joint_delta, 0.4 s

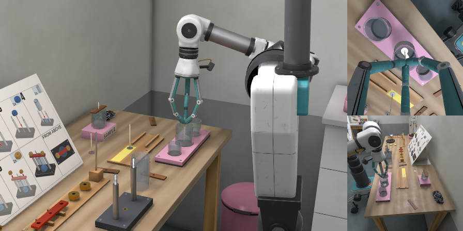R joints -35 71 54 112 -96 106 90, 333 -489 99, 1 6 -100, -14 99 6, 0, tips 0 -5 199, 6 4 199, -4 4 200. Torso joints 290. Base. Camera -4 1144 755, 21 -91 -36, -97 -23 3

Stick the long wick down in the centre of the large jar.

R499499496499497495499500t500503499i493496497m507497497 B500500500
